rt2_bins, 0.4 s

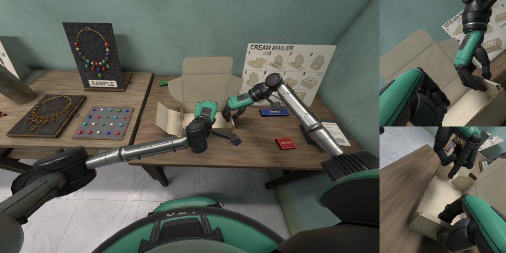R 472 -246 59, -5 8 -100, 16 98 7, 5, tips 10 36 124, 23 55 125, 7 57 125, -10 43 56, -22 41 51. L 450 -141 118, 43 -23 -87, -81 32 -49, 0, tips 21 -44 80, 18 -44 123, 6 -44 74, -10 -40 66, -22 -39 60. Base. Head -7 49. Camera 122 -9 525, 57 -8 -82, -12 -99 1

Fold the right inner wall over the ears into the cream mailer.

0 128 128 128 128 128 128 255 128 128 128 128 128 128 128 128 128 128 128 128 128 128 128 163 193 137 154 183 168 255 128 128 128 127 126 129 128 128 128 128 128 128 128 128 128 128 128 128 128 128
